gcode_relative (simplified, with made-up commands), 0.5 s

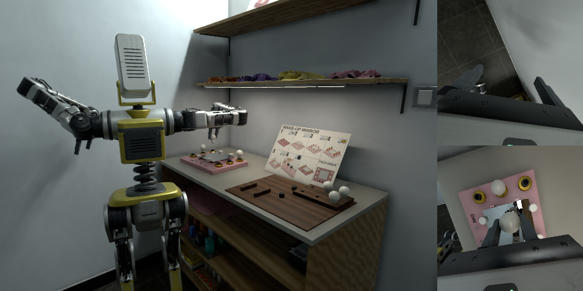R 451 -482 168, 28 8 -96, 28 -96 0, 40. L 393 286 169, 12 32 -94, 94 -34 0, 110. Base. Camera -1125 61 493, 91 -34 -22, -35 -94 -1

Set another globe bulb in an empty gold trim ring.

T1 G91 G1 X44.8 Y104.1 Z-34.2 A0.2 B0.2 C32.2 S36.0
